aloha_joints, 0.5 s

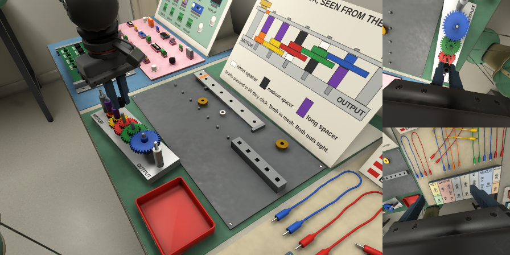R joints 135 67 -109 103 -68 108 -144, 658 -478 283, 0 0 -100, 0 -100 0, 110. L joints 116 40 -96 132 111 -85 10, 511 60 114, 1 0 -100, -98 -17 -1, 14. Torso joints 482. Camera 421 -437 485, 34 63 -70, 86 -51 -4
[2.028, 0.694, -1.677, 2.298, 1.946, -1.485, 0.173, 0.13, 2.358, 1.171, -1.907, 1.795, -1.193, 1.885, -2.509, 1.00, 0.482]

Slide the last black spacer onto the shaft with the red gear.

[2.029, 0.699, -1.674, 2.304, 1.953, -1.489, 0.174, 0.00, 2.358, 1.171, -1.907, 1.795, -1.193, 1.885, -2.509, 1.00, 0.482]
